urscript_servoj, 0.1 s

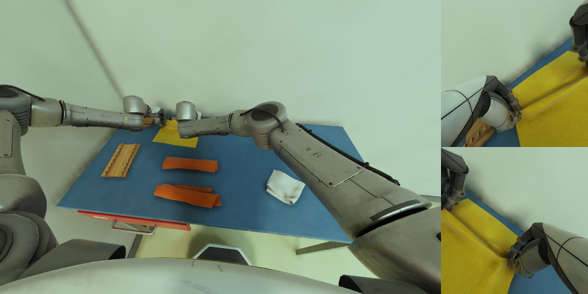R joints 85 -3 -98 56 51 -63 96, 716 214 166, 2 0 -100, 100 -3 2, 0, tips 18 46 132, 24 61 135, 7 60 134, -11 57 131. L joints 72 69 -105 90 41 -25 76, 732 409 165, 2 0 -100, -100 3 -2, 0, tips 18 -46 132, 25 -61 135, 7 -60 134, -11 -57 132. Torso joints 790. Base. Head 6 50. Camera 134 12 736, 63 7 -77, 11 -99 0
servoj([1.4804, -0.0540, -1.7150, 0.9701, 0.8934, -1.0961, 1.6818]) # right
rq_move(255) # right
set_thumb([0.018, 0.046, 0.132]) # right
set_index([0.024, 0.061, 0.135]) # right
set_middle([0.007, 0.060, 0.134]) # right
set_ring([-0.011, 0.057, 0.131]) # right
servoj([1.2555, 1.2003, -1.8399, 1.5767, 0.7212, -0.4405, 1.3230]) # left
rq_move(255) # left
set_thumb([0.018, -0.046, 0.132]) # left
set_index([0.025, -0.061, 0.135]) # left
set_middle([0.007, -0.060, 0.134]) # left
set_ring([-0.011, -0.057, 0.132]) # left
set_torso([0.790])
set_base([0.000, 0.000, 0.0000])
set_head([0.1055, 0.8737])

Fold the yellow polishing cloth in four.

servoj([1.4827, -0.0530, -1.7120, 0.9713, 0.8957, -1.0984, 1.6793]) # right
rq_move(254) # right
set_thumb([0.018, 0.053, 0.129]) # right
set_index([0.023, 0.055, 0.133]) # right
set_middle([0.006, 0.058, 0.133]) # right
servoj([1.2605, 1.2011, -1.8416, 1.5799, 0.7268, -0.4426, 1.3201]) # left
set_thumb([0.018, -0.052, 0.130]) # left
set_index([0.024, -0.055, 0.133]) # left
set_middle([0.007, -0.059, 0.133]) # left
set_ring([-0.012, -0.057, 0.132]) # left
set_base([0.000, 0.000, -0.0001])
set_head([0.1072, 0.8739])
